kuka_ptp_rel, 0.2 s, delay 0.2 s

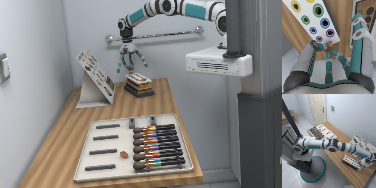R joints 4 70 39 0 71 14, 800 -47 125, -1 0 -100, 95 -30 0, 11, tips 0 -14 146, 91 -30 145, 7 11 145, -7 10 145, -89 -29 145. Torso joints 722. Base. Camera -885 1477 571, 70 -66 -26, -70 -71 -10

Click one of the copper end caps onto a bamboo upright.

PTP_REL {A1 0.00, A2 0.04, A3 -0.07, A4 0.00, A5 0.03, A6 0.00}
GRIP(16.3)
SET_ring({ring_x -1.1, ring_y 0.0, ring_z 1.0})
